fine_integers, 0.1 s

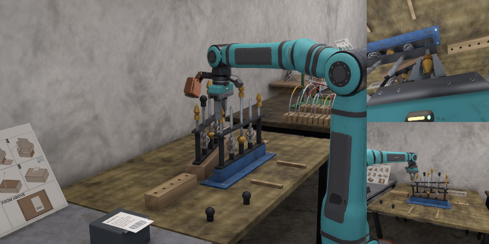R 583 -102 1021, 2 1 -100, -17 98 0, 25. Base. Camera -493 1232 1410, 67 -70 -23, -73 -68 -3
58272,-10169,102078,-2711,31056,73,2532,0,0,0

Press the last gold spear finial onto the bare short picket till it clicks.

58252,-10144,101661,-2712,31076,71,4132,-1,-3,1
